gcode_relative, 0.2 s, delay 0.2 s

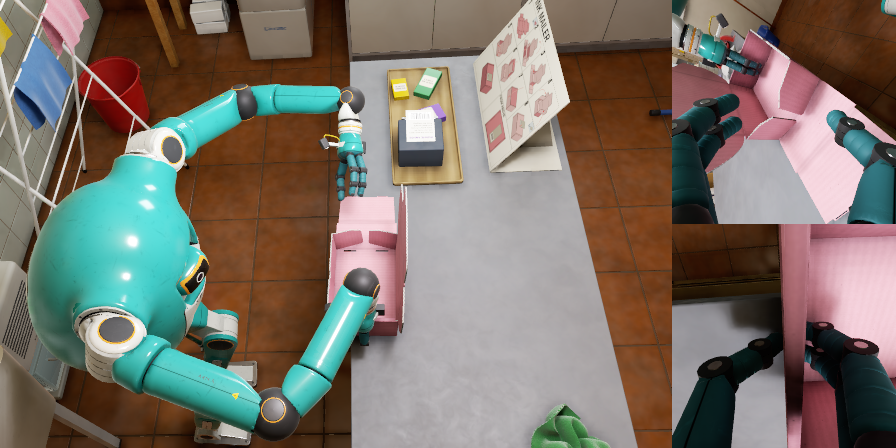R 529 -93 31, 0 1 -100, 1 100 1, 4, tips 0 -7 144, 12 14 146, -12 14 146. L 494 241 116, -4 -89 -46, -43 43 -79, 80, tips 0 49 145, 12 -48 147, -12 -48 146. Base. Camera 570 -673 1386, -7 54 -84, 100 2 -7

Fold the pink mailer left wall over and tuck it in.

T1 G91 G1 X0.0 Y0.0 Z0.0 A0.0 B0.0 C0.0 S0.0
T2 G91 G1 X-8.7 Y25.0 Z-27.6 A3.6 B-9.6 C-6.7 S79.6
